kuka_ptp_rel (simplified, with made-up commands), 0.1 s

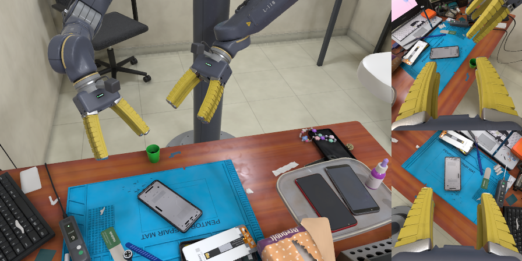R joints 49 19 -38 72 -144 82 -53, 772 -99 143, 36 53 -77, 83 -56 0, 95. L joints 99 17 -141 112 164 59 111, 649 31 170, 72 -38 -57, -47 -88 0, 81. Camera 1261 165 669, -73 -13 -67, -18 98 0

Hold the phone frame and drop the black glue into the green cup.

R: PTP_REL {A1 -0.01, A2 0.09, A3 0.00, A4 0.17, A5 0.01, A6 0.06, A7 0.07}
R: GRIP(94.9)
L: PTP_REL {A1 0.02, A2 -0.04, A3 0.00, A4 0.03, A5 0.01, A6 0.06, A7 -0.02}
L: GRIP(80.1)
